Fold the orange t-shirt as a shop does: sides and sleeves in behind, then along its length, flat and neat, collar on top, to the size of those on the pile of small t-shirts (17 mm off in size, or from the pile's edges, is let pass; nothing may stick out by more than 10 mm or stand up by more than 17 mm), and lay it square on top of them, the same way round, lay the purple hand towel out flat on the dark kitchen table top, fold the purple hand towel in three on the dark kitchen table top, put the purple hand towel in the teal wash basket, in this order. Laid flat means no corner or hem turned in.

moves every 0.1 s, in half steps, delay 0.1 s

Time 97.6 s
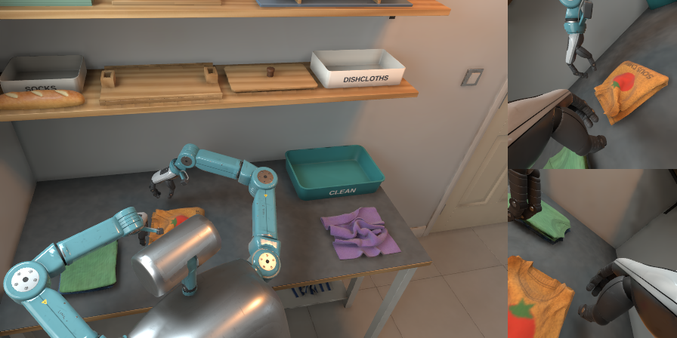C539 R430761518500600500400500509027t515526624i521568625m504568625e523724501 L423758463500600500517500401027t515474624i521432625m504432625e375713387

R523500511 L513500512500506500500 B499498512
R521500509500504500500 L512500510 B499498510
R518500508500504500500 L510500509502502499500 B499498509
R515500507500504500500 L509500507500504500500 B499498508
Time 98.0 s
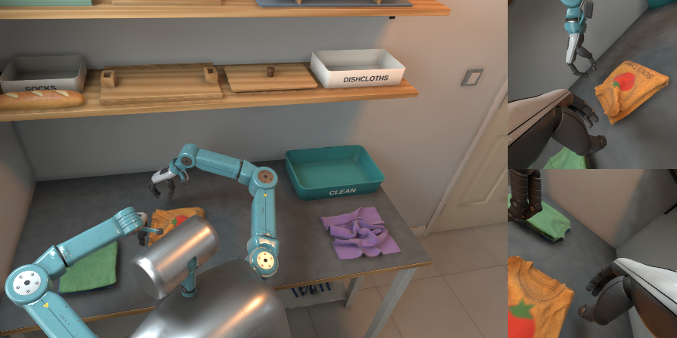C539 R430760518500600500400500509027t515526624i521568625m504568625e523725503 L423758463500600500517500402027t515474624i521432625m504432625e377714385

R510500505 L507500506 B500499506
R508500504 L504500505500502500500 B500499505
R505500502 B500500503
R503500501500502500500 L503500501
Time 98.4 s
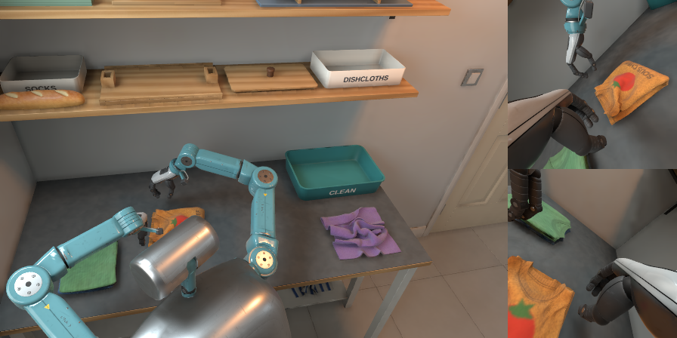C539 R430761518500600500400500508027t515526624i521568625m504568625e523725503 L423758463500600500517500401027t515474624i521432625m504432625e378714384

Re499490498
hold
hold
Rt500499500i500501500m500501500 L500500500500498500500t500501500i500499500m500499500
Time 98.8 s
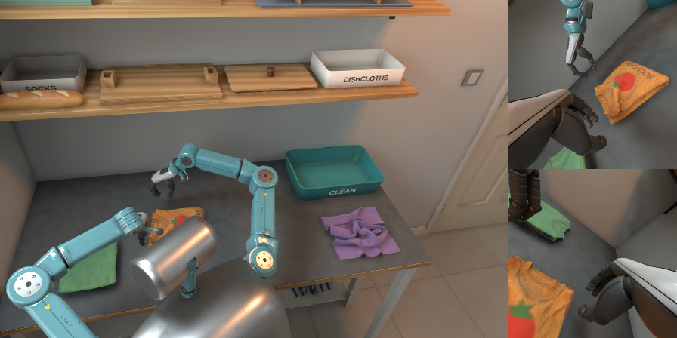C539 R430761518500600500400500509027t515526624i521568625m504568625e523724503 L423758463500600500517500401027t515474624i521432625m504432625e378714384

R496502500498498501500t500493500i500507500m500507500 L500500504501490497500t500506500i500494500m500494500
R491502499498496501500t500492500i500508500m500508500 L502500510503482497500t500508500i500492500m500492500
R489504498497494499500 L500502513503476497500
R488504496496492500500 L500502513503472497500
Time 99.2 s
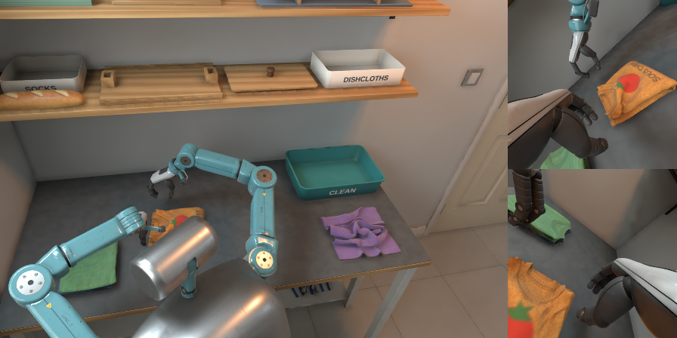C539 R429761518500600499400500507040t515520624i521575625m504575625e522725503 L423758465502600501526501403039t515480624i521426625m504426625e379714385

R489504498496492500500 L500502513502470495500
R489506498498492501500 L501502515504470494500
R488506496496492501500 L501504515504468494500
R488506496496492500500 L500506513504466494500
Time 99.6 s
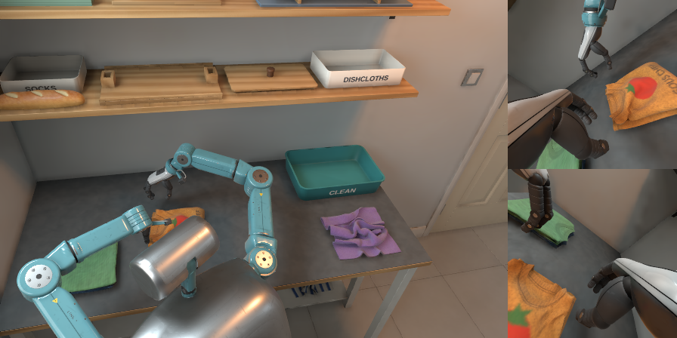C539 R426762517500600496400500500043t515518624i521576625m504576625e518726503 L424759468505600505550501413043t515482624i521424625m504424625e383712390

R488506496496492500500 L501506515505466496500e524490519
R488508496496492500500 L499506515505466496500e526488518
R490508495496492501500 L501506515504464494500
R488510496496492501500 L499508515504464492500
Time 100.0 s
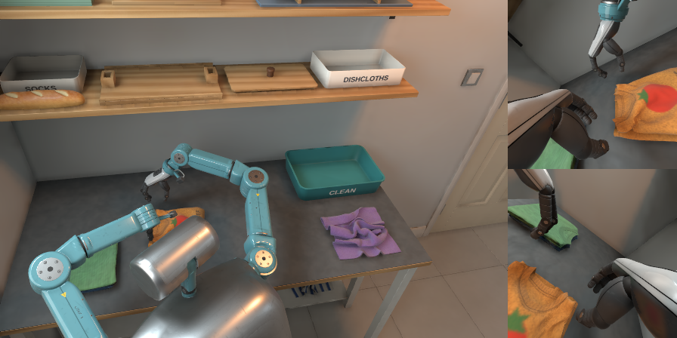C539 R424763516501600493400500495043t515518624i521576625m504577625e515727503 L424760471507599509568502427043t515482624i521424625m504424625e387711393

R490508495496492500500 L499508515504464494500
R490508495496492500500 L500508513504464494500
R492510495496490500500 L500510513503466497500e524510525
R492510495496490500500 L499512515502470499500e522522530
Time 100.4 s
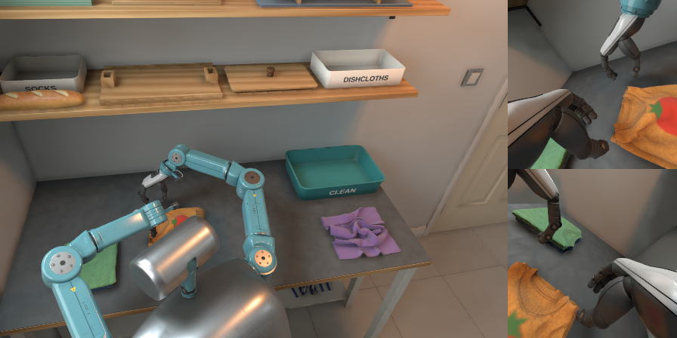C539 R421766515501599489401500487043t515518624i521576625m504577625e511729504 L424762475509599515587500450043t515482624i521424625m504424625e393712399

R492510495496492500500 L499514515500472500500e522524526
R492510495496492500500 L499516513500472500500
R492510495496492500500 L498516511500474500500
R493512494496492500500 L498520511500476500500
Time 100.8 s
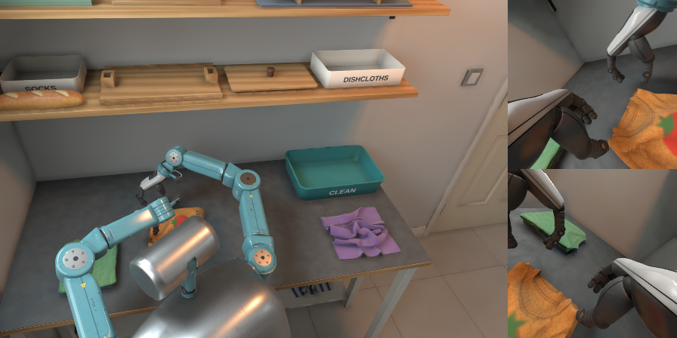C539 R420768513503599486402500481043t515518624i521576625m504577625e508731503 L423765477506599516595500469043t515482624i521424625m504424625e399716405

R494510496497492499500 L498520511500476500500
R496510495497494499500 L497518510501476502500
R495508493497494499500 L497516510501480502500
R496508495497494499500 L497516510500482500500
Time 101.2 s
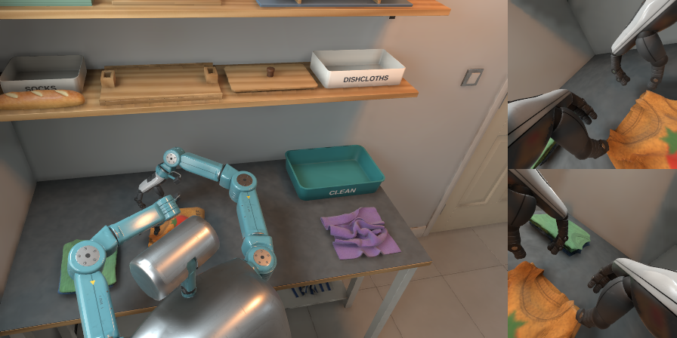C539 R419770512504599484403500476043t515518624i521576625m504577625e505732503 L422769480502598517599500486043t515482624i521424625m504424625e404719409

L498510505
L499504503500496500500
L500500500
hold
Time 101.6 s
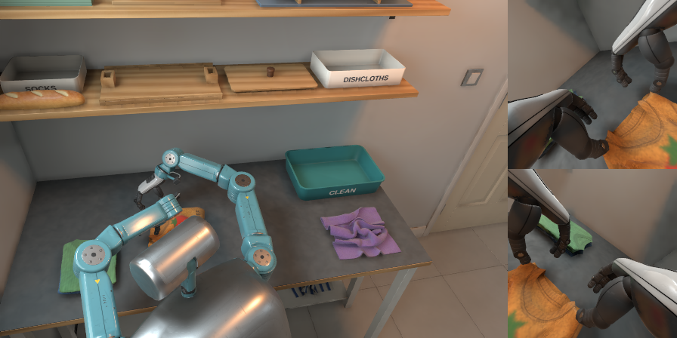C539 R418770512505599484403500474043t515518624i521576625m504577625e504733503 L422771481502599517600500491043t515482624i521424625m504424625e405720410

R500502500
R500506500 L502504499
R503512501 L502510499
R505516502498500501500 L504516499
R505518502 L504520500
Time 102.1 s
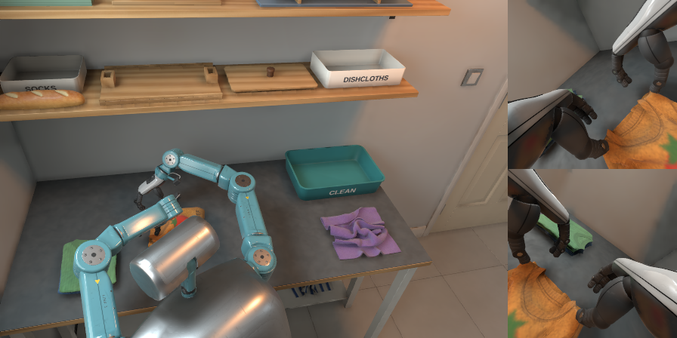C539 R419772512505599484403500475043t515518624i521576625m504577625e505734504 L422772480502599517600500491043t515482624i521424625m504424625e405721410

R504520500 L506522500
R506522500 L506522498
R507522502 L506520498e495522504
R505518502 L504520499e495522504
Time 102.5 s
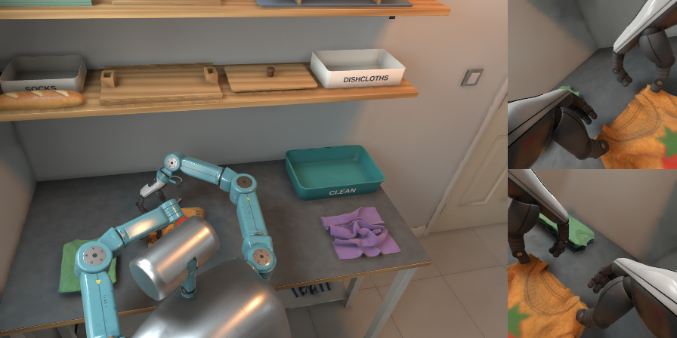C539 R420776512504598483403500475043t515518624i521576625m504577625e506736504 L423776480502599517600500491043t515482624i521424625m504424625e405723411

R504516500 L502518499e497516503
R504514500 L502514499
hold
hold
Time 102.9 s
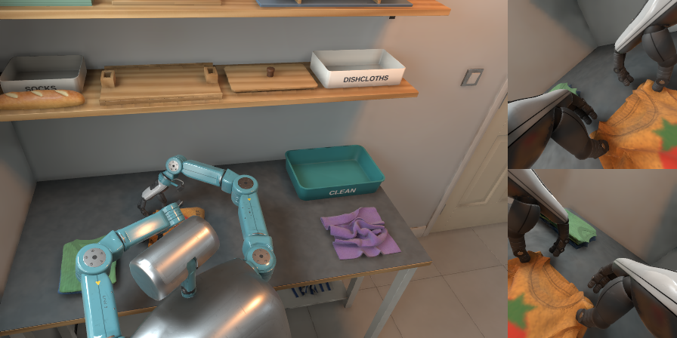C539 R421780512504598483403500475043t515518624i521576625m504577625e508738504 L424780480502599517600500491043t515482624i521424625m504424625e404727412

L502500499
hold
hold
R502500499t500502500i500499500m500499500e504492499 L502500499t500498500i500502500m500502500
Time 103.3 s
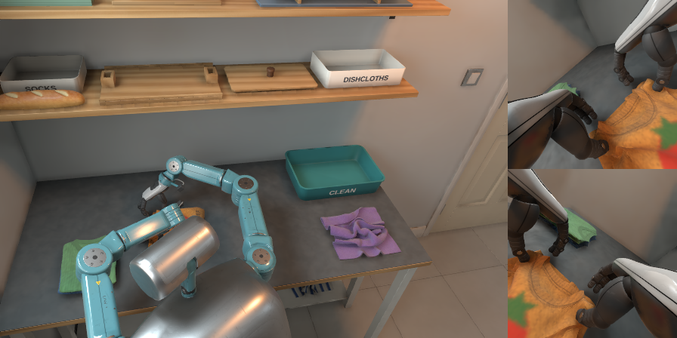C539 R421780512504598483403500475043t515518624i521576625m504577625e508738504 L424780480502599517600500491043t515482624i521424625m504424625e405727412

R504500500t500505500i500496500m500495500 L504500500t500494500i500505500m500505500
R507500502 L506500500i500505500m500505500
R507502502t500504500i500496500m500495500 L504500500t500496500i500505500m500505500
R505500502t500503500i500496500m500495500 L504500500t500496500i500505500m500505500
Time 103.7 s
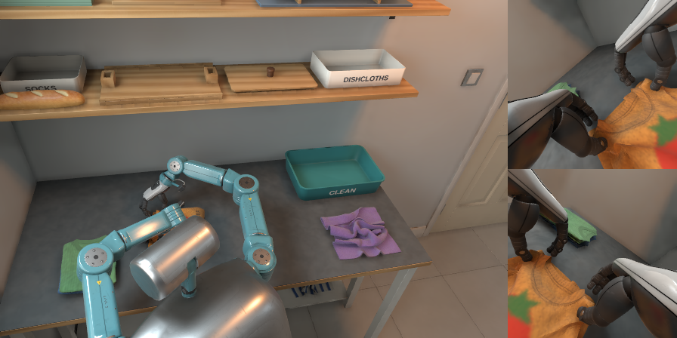C539 R422780513504598483403500475034t515523624i521572625m504571625e509737504 L425780480502599517600500491032t515477624i521429625m504430625e405727412

R505500502t500503500i500496500m500496500 L506500500i500505500m500505500
R505500502t500503500i500496500m500495500 L506500498t500496500i500505500m500505500
R506500500t500503500i500496500m500496500 L506500498t500496500i500506500m500505500
R506500500t500503500i500496500m500495500 L506500500t500496500i500506500m500505500
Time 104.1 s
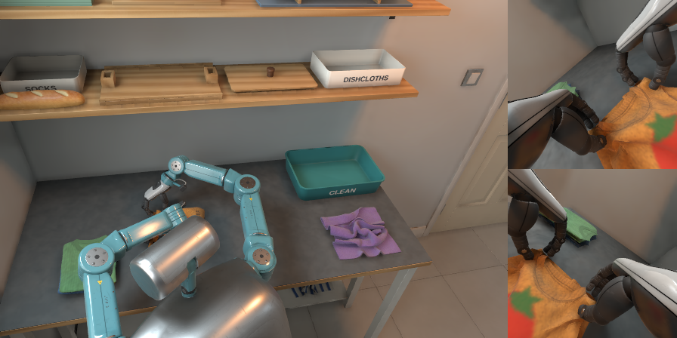C539 R423780513504598483403500475026t516526624i521568625m504566625e509737505 L426780480502599517600500491023t516473624i521435626m504435625e406727412

R505500502t500503500i500496500m500495500 L506500500t500496500i500506500m500505500
R505500502t499503500i500496500m500495500 L506500500t499496500i500506500m500506500
R505500502t499503500i500496500m500495500 L506500500t499496500i500506500m500506500
R505500502t500504500i500496500m500495500 L506500500t500496500i500507500m500506500
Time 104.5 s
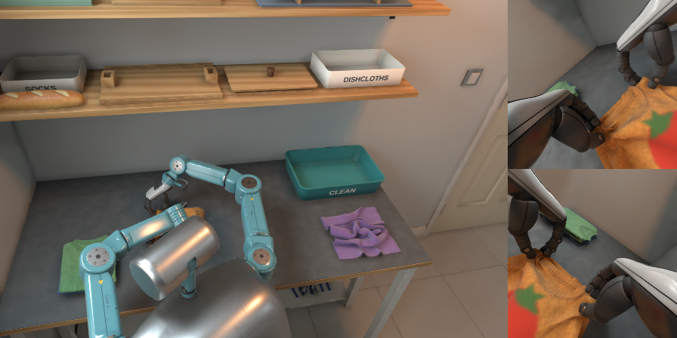C539 R424780513504598483403500475017t515529624i521563625m504560625e511737505 L428780480502599517600500491011t515468624i521442626m504442626e407727413

R504500500t500504500i500496500m500495500 L504500499t500495500i500507500m500506500
R506500500t500504500i500496500m500495500 L504500499t500495500i500508499m500506500
R507500502t500504500i500496500m500495500 L506500500t500495500i500507498m500506500
Rt500504500i500495500m500495500 Lt500494499m500506499
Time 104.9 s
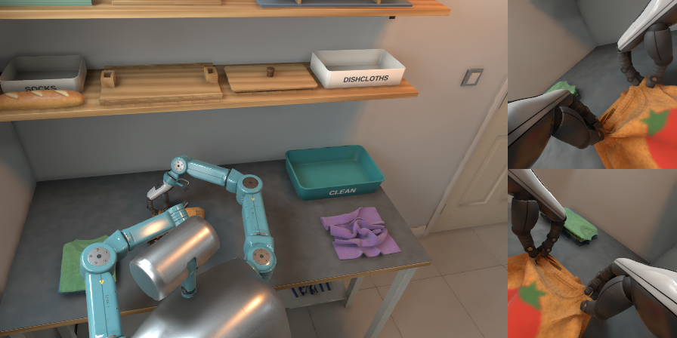C539 R426780514504598483403500475006t515534624i521557625m504553625e512737505 L429780480502599517600500491001t515465625i521449626m504449626e407727413

Rt500504500i500495500m500495500
Rt500504500i500495500m500495500 Lt501484495i498511496m501506497
Rt500505500i500494500 Lt503472488i497519491m501510494
Rt500506500i500494499m500497499 Lt504463481i497525487m501513492
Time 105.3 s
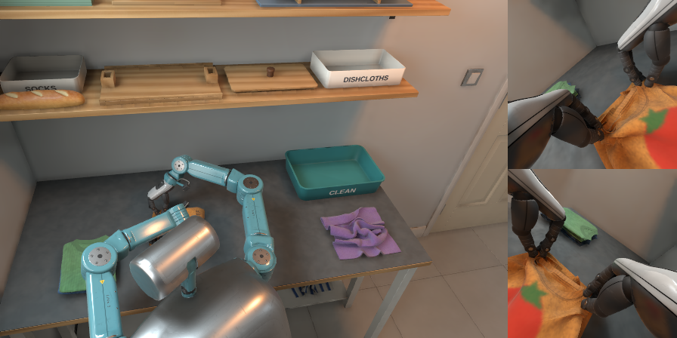C539 R426780514504598483403500475000t515536625i521553626m504549626e512737505 L429780480502599517600500491000t515464625i521450626m504451626e408727413

Rt500507500i500494499
Rt500510497i499493498m500495498
Rt502524490i498485494m501491495
Rt504535482i497477489m501487492
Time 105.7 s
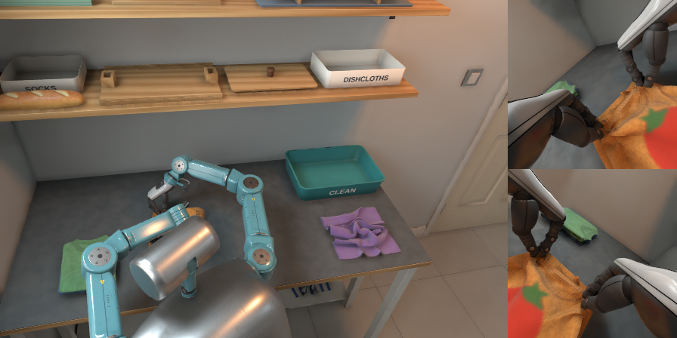C539 R426780514504598483403500475000t515537626i521550626m504549627e512737505 L429780480502599517600500491000t516462625i521451625m505453626e408727413

Rt505539480i497477488m501486492
hold
hold
hold
